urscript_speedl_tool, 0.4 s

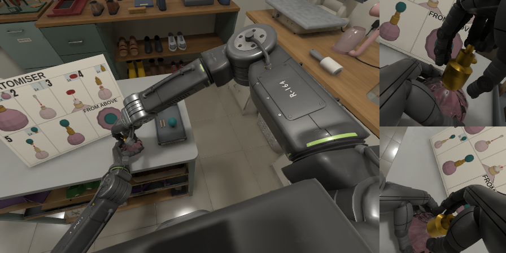R -225 479 279, 2 100 0, -97 2 25, 41, tips 12 12 104, 20 66 106, 5 67 105, -8 34 52, -18 33 48. L -225 534 288, 42 47 78, 88 0 -47, 67, tips 14 2 104, 18 -75 105, 4 -80 105, -10 -79 102, -22 -74 92. Base. Camera 569, 0 82 57, 100 0 0

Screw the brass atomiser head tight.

speedl(in_tool([-0.001, 0.002, -0.001, -0.01, -0.01, -1.38]), a=5) # right
rq_move(126) # right
set_thumb([0.000, 0.000, 0.000]) # right
set_index([0.000, 0.000, 0.000]) # right
set_middle([0.000, 0.000, 0.000]) # right
set_ring([0.000, 0.000, 0.005]) # right
set_little([0.000, 0.000, 0.000]) # right
speedl(in_tool([0.000, 0.002, 0.001, -0.43, 0.00, 0.23]), a=5) # left
rq_move(91) # left
set_thumb([0.000, 0.000, 0.000]) # left
set_index([0.000, 0.000, 0.000]) # left
set_middle([0.000, 0.000, 0.000]) # left
set_ring([0.000, 0.000, 0.000]) # left
set_little([0.000, 0.000, 0.000]) # left
set_base([0.000, 0.000, 0.000])
